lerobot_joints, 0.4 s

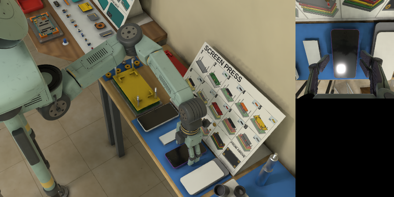R joints -12 104 94 105 77 83 -91, 595 -323 29, 0 0 -100, -2 -100 0, 85. Torso joints 530. Camera 154 -799 1099, 32 55 -77, 86 -51 -1
{"j1.pos": -11.7, "j2.pos": 104.4, "j3.pos": 93.6, "j4.pos": 105.2, "j5.pos": 76.9, "j6.pos": 82.9, "j7.pos": -91.1, "grip.pos": 71, "t1.pos": 530.1}

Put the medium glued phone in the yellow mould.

{"j1.pos": -11.7, "j2.pos": 104.0, "j3.pos": 94.1, "j4.pos": 105.3, "j5.pos": 77.4, "j6.pos": 82.4, "j7.pos": -91.2, "grip.pos": 49, "t1.pos": 530.1}
